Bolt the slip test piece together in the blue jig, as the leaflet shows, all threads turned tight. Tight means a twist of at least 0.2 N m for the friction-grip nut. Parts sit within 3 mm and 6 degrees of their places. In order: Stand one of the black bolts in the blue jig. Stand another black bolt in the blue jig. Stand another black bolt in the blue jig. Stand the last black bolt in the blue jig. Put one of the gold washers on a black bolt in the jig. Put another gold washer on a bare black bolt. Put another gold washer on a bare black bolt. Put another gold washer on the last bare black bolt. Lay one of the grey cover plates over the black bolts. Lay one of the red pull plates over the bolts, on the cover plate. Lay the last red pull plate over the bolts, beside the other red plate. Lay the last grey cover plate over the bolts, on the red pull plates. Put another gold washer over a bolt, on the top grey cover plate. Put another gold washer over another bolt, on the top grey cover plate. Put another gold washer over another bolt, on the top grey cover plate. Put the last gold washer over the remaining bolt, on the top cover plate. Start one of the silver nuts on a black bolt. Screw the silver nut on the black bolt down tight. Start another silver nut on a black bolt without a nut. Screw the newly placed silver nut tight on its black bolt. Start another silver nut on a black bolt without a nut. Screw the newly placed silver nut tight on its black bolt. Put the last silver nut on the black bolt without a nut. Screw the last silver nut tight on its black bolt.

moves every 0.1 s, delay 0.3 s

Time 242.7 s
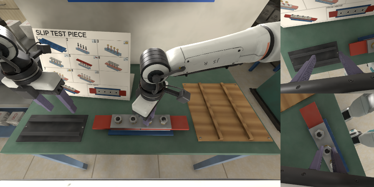C553 R510611298501600500436500423026e583526297 L429600303500600500600500492080e372526254 E500553

R500500501501559500500e501496500
R500500500501559500500
R500500501500558500500
R500500501500554500512
R500500500500534500500
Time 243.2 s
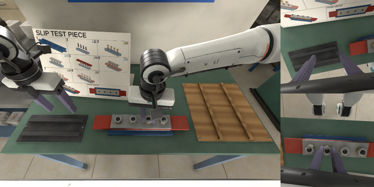C553 R510611298500600500402500521026e583526297 L429600303500600500600500492080e372526254 E500553

R500500500500512500500
R500500500500502500500
hold
hold
hold
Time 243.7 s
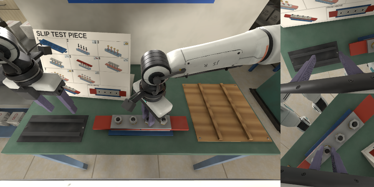C553 R510612298500600500442500581026e583527297 L429601303500600500600500492080e372526255 E500553

R500500500
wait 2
R500500500500476500500
R500500500500452500500
R500500500500443500500e499497500
R500500500501442500500
R500500500501441500500
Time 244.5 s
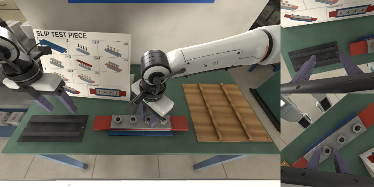C553 R510612298500600500424500565038e583527297 L429601303500600500600500492080e372526254 E500553

R500500500500441500500
R500500500500442500500
R500500500500442500500
R500500500500442500500
R500500500500442500500e499498500
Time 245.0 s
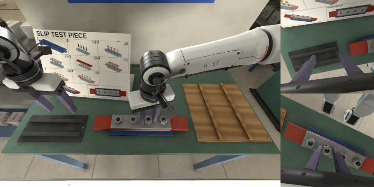C553 R510612298500600500404500473038e583527297 L429601303500600500600500492080e372526254 E500553

R500500500500442500500
R500500500500442500500
R500500500500442500500
R500500500500442500500
R500500500500442500500
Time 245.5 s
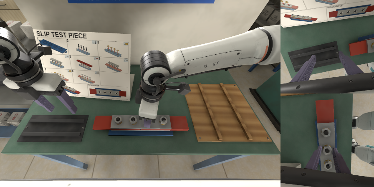C553 R510612298500600500479500402038e583527297 L429601303500600500600500492080e372526255 E500553

R500500500500441499500e500496500
R500500500500441499500
R500500500500442500500
R500500500500442500500
R500500500500442500500
